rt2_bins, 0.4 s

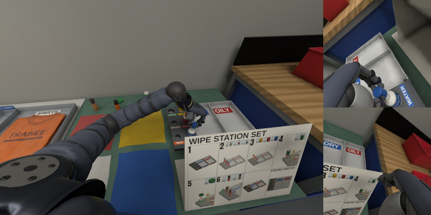R 390 -290 332, 0 0 -100, 100 0 0, 96, tips 15 -12 123, 21 106 124, 4 106 125, -13 107 122, -28 104 102. L 501 30 125, 0 0 -100, -58 81 0, 13, tips 15 -32 124, 24 -60 126, 6 -60 125, -10 -43 56, -22 -42 51. Base. Head 24 44. Camera 125 33 566, 66 29 -69, 41 -91 0

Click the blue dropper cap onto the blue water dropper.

0 128 128 128 128 128 128 0 128 128 128 128 128 128 128 128 128 128 128 128 128 128 128 126 129 124 128 128 128 255 128 128 128 128 128 128 128 128 128 128 128 128 128 128 128 128 128 128 128 128
